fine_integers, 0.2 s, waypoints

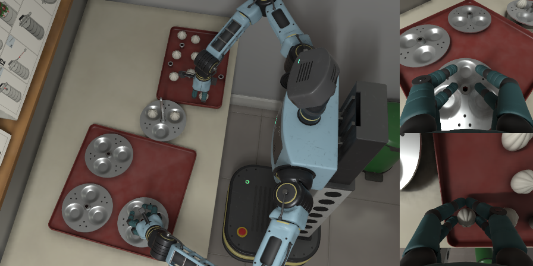R 399 -257 771, 8 0 -100, -1 -100 0, 0, tips 19 -8 131, 19 5 131, -19 23 131, -19 -23 131. L 524 266 817, 48 -57 -67, -77 -64 0, 29, tips 19 22 131, 19 -23 131, -19 -23 131, -19 23 131. Base. Camera 305 699 2390, 4 -44 -90, -99 -14 3
39941,-25689,77066,-31381,164,-1332,0,1859,-791,13082,1857,502,13091,-1857,2326,13069,-1857,-2272,13105,52367,26618,81672,23457,-10953,10445,2878,1857,2242,13124,1857,-2256,13096,-1857,-2305,13140,-1857,2307,13137,0,0,0

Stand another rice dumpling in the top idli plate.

39939,-25631,77920,-31380,161,-1343,0,1859,-592,13079,1857,115,12917,-1857,1979,12992,-1857,-1872,13020,52352,26615,81680,23456,-10954,10447,2862,1857,2213,13129,1857,-2209,13112,-1857,-2211,13136,-1857,2343,13138,-17,-8,1
